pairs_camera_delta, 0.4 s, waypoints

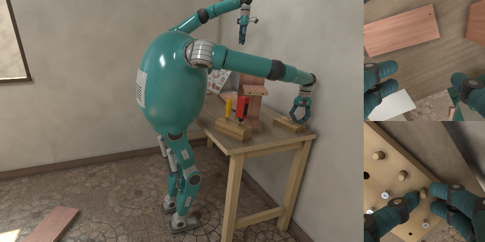R 662 -4 1272, -1 91 41, 97 11 -22, 10, tips 0 -14 145, 12 13 146, -12 14 146. L 378 -498 1401, 1 91 41, -17 41 -90, 57, tips 0 38 145, 12 -37 146, -12 -37 146. Base. Camera 1325, 1 -91 -41

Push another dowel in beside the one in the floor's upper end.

R: position x=+0 y=+1 z=+0 rotation rx=+0.0 ry=+0.0 rz=+0.0 grip=-10 thumb thumb_x=+0 thumb_y=+8 thumb_z=+0 index index_x=+0 index_y=-7 index_z=+0 middle middle_x=+0 middle_y=-7 middle_z=+0 | L: position x=+0 y=+0 z=+0 grip=+1 thumb thumb_x=+0 thumb_y=+0 thumb_z=+0 index index_x=+0 index_y=-1 index_z=+0 | base forward=+0 left=+0 turn_left=+0.0
